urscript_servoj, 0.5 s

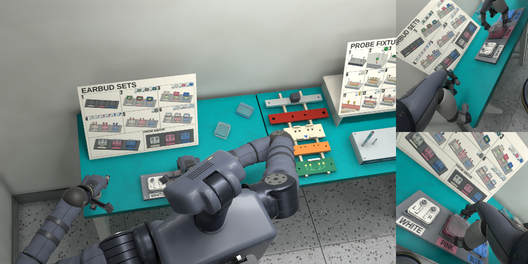R joints 50 34 -92 128 15 -101 102, 382 -88 50, -2 0 -100, 98 -21 -2, 46, tips 15 15 124, 24 76 125, 6 76 125, -10 43 56, -22 41 51. L joints 12 65 -36 128 52 -52 8, 400 215 77, 0 0 -100, -74 67 0, 32, tips 16 -14 108, 16 -79 109, 6 -43 74, -10 -40 66, -21 -39 60. Torso joints 732. Base. Camera -299 273 1659, 44 -26 -86, -39 -92 7
servoj([0.8809, 0.5898, -1.6040, 2.2418, 0.2537, -1.7656, 1.7889]) # right
rq_move(132) # right
set_thumb([0.015, 0.015, 0.124]) # right
set_index([0.024, 0.076, 0.125]) # right
set_middle([0.006, 0.076, 0.125]) # right
set_ring([-0.010, 0.043, 0.056]) # right
set_little([-0.022, 0.041, 0.051]) # right
servoj([0.2073, 1.1390, -0.6247, 2.2369, 0.9150, -0.9026, 0.1456]) # left
rq_move(170) # left
set_thumb([0.016, -0.014, 0.108]) # left
set_index([0.016, -0.079, 0.109]) # left
set_middle([0.006, -0.043, 0.074]) # left
set_ring([-0.010, -0.040, 0.066]) # left
set_little([-0.021, -0.039, 0.060]) # left
set_torso([0.732])
set_base([0.000, 0.000, 0.0000])

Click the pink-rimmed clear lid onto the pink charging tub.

servoj([0.8666, 0.5873, -1.6151, 2.2199, 0.2349, -1.7468, 1.7896]) # right
rq_move(172) # right
set_thumb([0.018, 0.045, 0.117]) # right
set_index([0.023, 0.061, 0.122]) # right
set_middle([0.006, 0.061, 0.121]) # right
set_ring([-0.010, 0.042, 0.056]) # right
servoj([0.2085, 1.1377, -0.6252, 2.2357, 0.9155, -0.9035, 0.1447]) # left
rq_move(171) # left
set_little([-0.021, -0.039, 0.059]) # left
set_base([0.000, 0.000, 0.0001])
